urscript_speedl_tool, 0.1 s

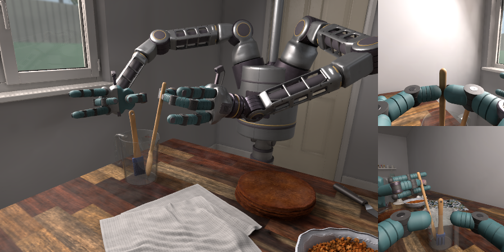R -241 189 938, 38 -18 -91, -92 3 -39, 32, tips 0 -31 208, 37 164 207, 0 28 211, -37 164 207. L -77 139 756, -89 -20 -42, -42 -3 91, 3, tips 0 20 208, 37 -138 227, 0 -12 211, -37 -124 232. Camera 1251, 0 29 96, 100 -1 0

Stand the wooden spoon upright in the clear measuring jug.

speedl(in_tool([0.000, 0.000, 0.000, 0.00, 0.00, 0.00]), a=5) # right
rq_move(215) # right
set_thumb([0.000, 0.000, 0.000]) # right
set_index([0.000, 0.000, 0.000]) # right
set_middle([0.000, 0.000, 0.000]) # right
set_ring([0.000, 0.000, 0.000]) # right
speedl(in_tool([-0.005, -0.002, 0.000, 0.00, 0.00, 0.00]), a=5) # left
rq_move(252) # left
set_thumb([0.000, 0.015, 0.005]) # left
set_index([0.000, 0.010, 0.010]) # left
set_middle([0.000, -0.025, 0.010]) # left
set_ring([0.000, 0.000, 0.000]) # left
